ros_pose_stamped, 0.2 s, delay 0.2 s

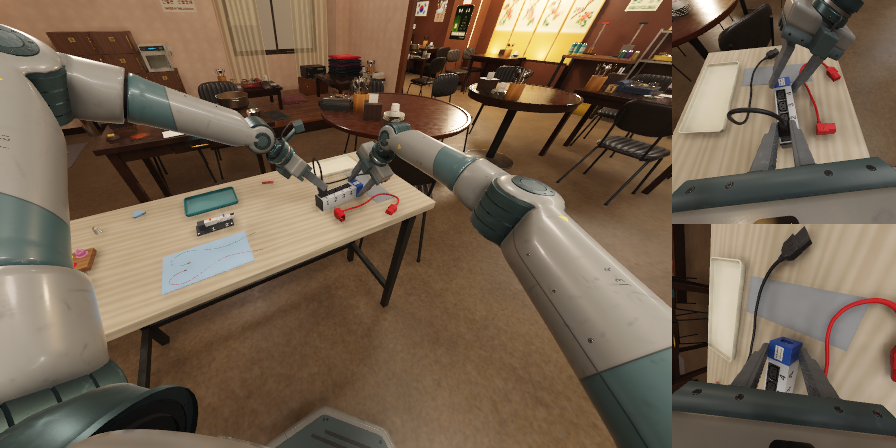R 827 151 35, 30 42 -86, -53 -67 -52, 56. L 723 250 88, 51 -41 -76, -63 -77 0, 21. Camera 128 27 486, 71 20 -67, 28 -96 0
right_pose: {position: {x: 0.8275, y: 0.1507, z: 0.0350}, orientation: {x: -0.911, y: 0.314, z: -0.073, w: 0.258}}
right_gripper: {position: 0.0556}
left_pose: {position: {x: 0.7227, y: 0.2501, z: 0.0879}, orientation: {x: 0.883, y: -0.315, z: 0.328, w: 0.116}}
left_gripper: {position: 0.0207}

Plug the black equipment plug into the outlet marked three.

right_pose: {position: {x: 0.8263, y: 0.1462, z: 0.0040}, orientation: {x: -0.915, y: 0.318, z: -0.063, w: 0.241}}
right_gripper: {position: 0.0407}
left_pose: {position: {x: 0.7260, y: 0.2473, z: 0.0861}, orientation: {x: 0.891, y: -0.318, z: 0.305, w: 0.107}}
left_gripper: {position: 0.0000}
